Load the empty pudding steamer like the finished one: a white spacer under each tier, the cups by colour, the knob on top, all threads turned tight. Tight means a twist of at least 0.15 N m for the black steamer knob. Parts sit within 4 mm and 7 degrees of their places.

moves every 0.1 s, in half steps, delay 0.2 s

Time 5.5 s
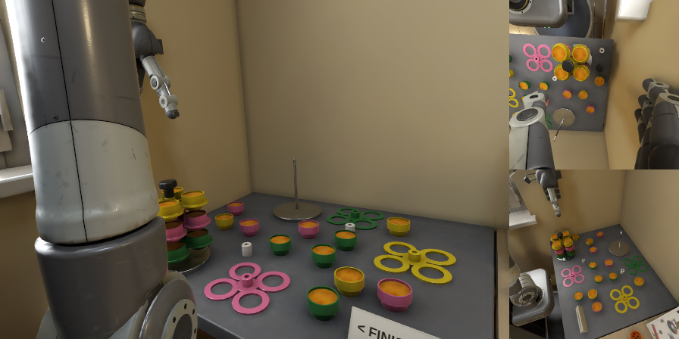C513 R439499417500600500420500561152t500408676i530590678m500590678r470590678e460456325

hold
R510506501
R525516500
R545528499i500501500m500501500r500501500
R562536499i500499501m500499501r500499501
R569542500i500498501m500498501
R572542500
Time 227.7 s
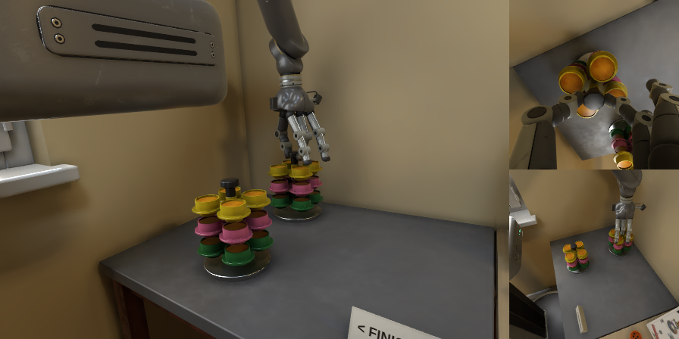C513 R524535457500600500538500407030t500472676i530595677m500525677r470598675e490400391

R500500500500562500500
R500500500500522500500
hold
hold
Rt500493500i500502498m500504500r500501499
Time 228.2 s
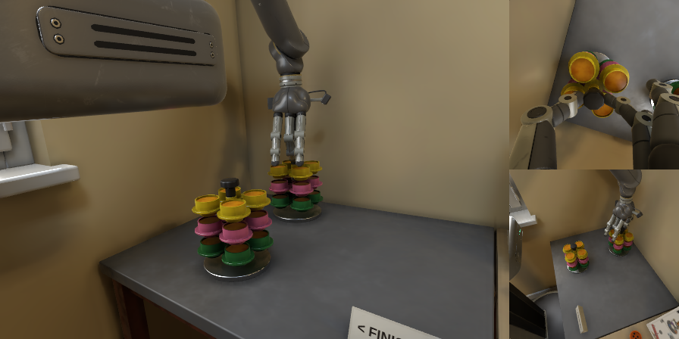C513 R523535457500600500470500405030t500472676i530595677m500525677r470598675e483401394

Rm500503499r500502498
Ri500501499m500503499r500502499
Rt500494499i500498501m500504499r500499500
Rt500498500i500497501m500506501
Rt500500501m500504501
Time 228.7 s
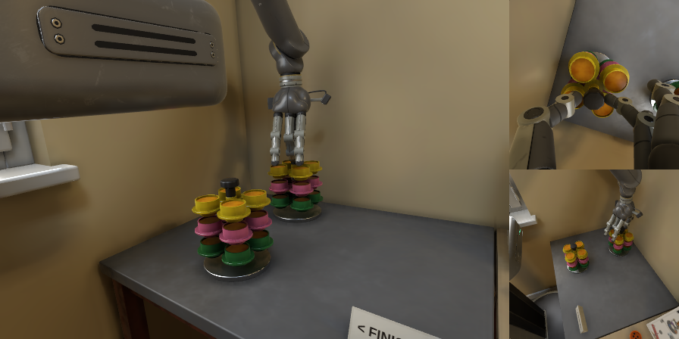C513 R524535457500600500471500404038t500466676i530596675m500528677r470600674e483401394

Rr500498501
Rt500501500i500498500r500498501
Rr500498501
Ri500497501
Ri500497501m500500501r500499500
Ri500497501
R500500500499498499500r500499500
R500500500499484499500i500498500r500498500
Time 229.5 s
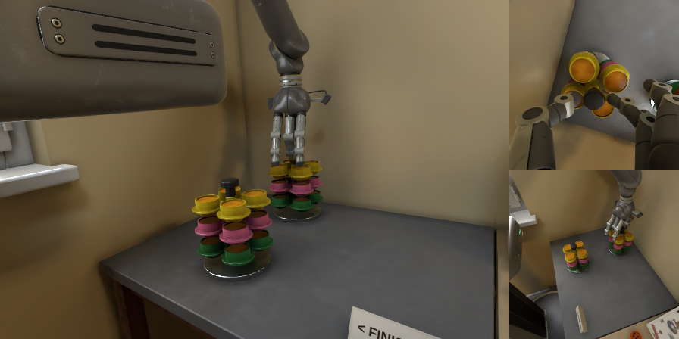C513 R524535457500600500471500404044t500465676i530589677m500533678r470595676e483401394

R500500500500464500500i500498500
R501498501500436500500i500498500r500497501
R500498500500412500500i500497500r500497501
R500500500500400500500i500497501r500496501
R500500500500398500500i500497501e541496484
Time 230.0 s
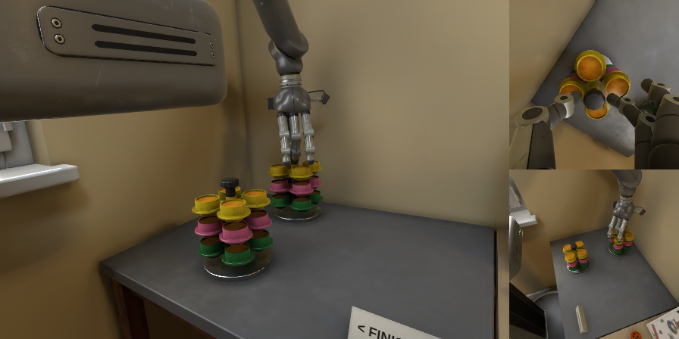C513 R524535457500600500508500400044t500465676i530586677m500533678r470592676e486400393

R500500500499400501500i500497501r500497501
R500500500499400501500i500498500r500497501
R500500500500400500500
R499500499500400500500i500498500r500498500
R500500497499398501500i500499500
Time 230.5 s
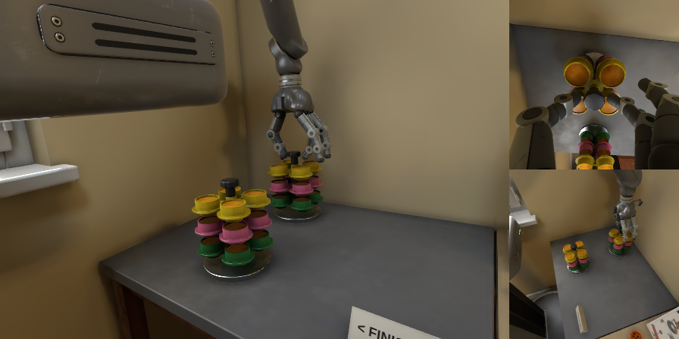C513 R524535457501600499587499451044t500466675i530582678m500533678r470587678e495400389

R501500499499400501500r500498500e539506482
R501500501501400501500r500498500
R500500500501398501500r500497500
R499500499499400501500
R500500500497400500500r500497500
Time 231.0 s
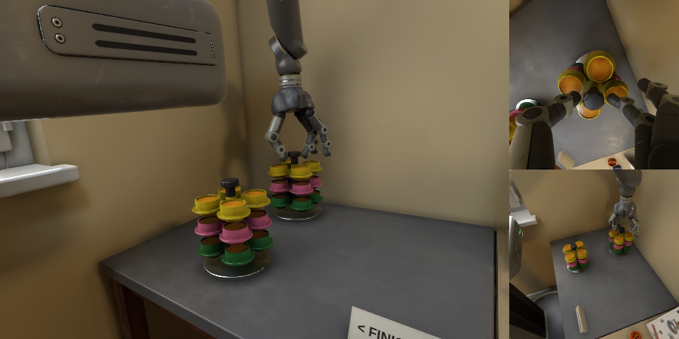C513 R524535457500600500589499545044t500465676i530581678m500533678r470584678e505401385

R501500501500400500500
R501500499500400500500
R500500497500398500500
R500500500499398501500
R500500500499400501500e531516485
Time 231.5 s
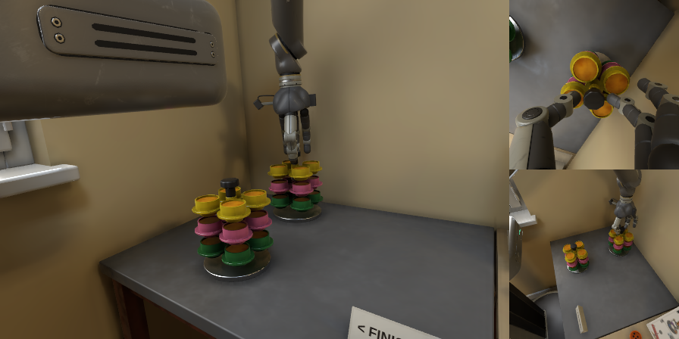C513 R524535457501600500513500599044t500465676i530581678m500533678r470580678e512403381

R500500500500400500500
R500500500500400500500
R500498500500400500500
R500500500500400500500
R500502500499398501500
